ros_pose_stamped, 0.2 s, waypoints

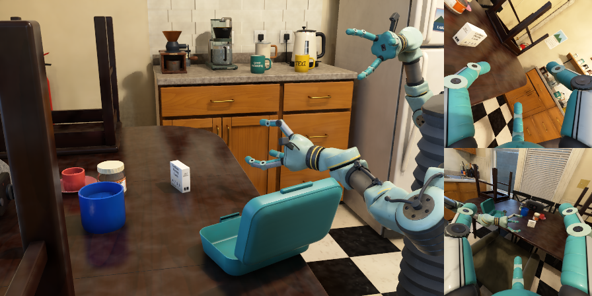R 417 -94 360, 28 96 -7, 90 -29 -34, 142, tips 0 -82 147, 71 41 147, -71 41 147. L 568 266 128, 99 -14 -1, 0 -8 100, 105, tips 0 61 147, 52 -30 147, -52 -30 147. Camera 55 1215 464, 54 -79 -30, -83 -56 0
right_pose: {position: {x: 0.4175, y: -0.0938, z: 0.3597}, orientation: {x: -0.652, y: -0.332, z: -0.467, w: 0.496}}
right_gripper: {position: 0.1421}
right_thumb: {thumb_x: 0.0000, thumb_y: -0.0818, thumb_z: 0.1467}
right_index: {index_x: 0.0707, index_y: 0.0408, index_z: 0.1467}
right_middle: {middle_x: -0.0707, middle_y: 0.0408, middle_z: 0.1467}
left_pose: {position: {x: 0.5681, y: 0.2656, z: 0.1280}, orientation: {x: 0.554, y: 0.447, z: 0.481, w: 0.512}}
left_gripper: {position: 0.1054}
left_thumb: {thumb_x: 0.0000, thumb_y: 0.0611, thumb_z: 0.1466}
left_index: {index_x: 0.0524, index_y: -0.0302, index_z: 0.1466}
left_middle: {middle_x: -0.0524, middle_y: -0.0302, middle_z: 0.1466}

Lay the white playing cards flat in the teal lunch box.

right_pose: {position: {x: 0.4173, y: -0.0936, z: 0.3600}, orientation: {x: -0.652, y: -0.332, z: -0.467, w: 0.497}}
left_pose: {position: {x: 0.6584, y: 0.2841, z: 0.0927}, orientation: {x: 0.479, y: 0.573, z: 0.513, w: 0.423}}
left_gripper: {position: 0.1055}
left_thumb: {thumb_x: 0.0000, thumb_y: 0.0615, thumb_z: 0.1473}
left_index: {index_x: 0.0525, index_y: -0.0303, index_z: 0.1465}
left_middle: {middle_x: -0.0525, middle_y: -0.0303, middle_z: 0.1465}
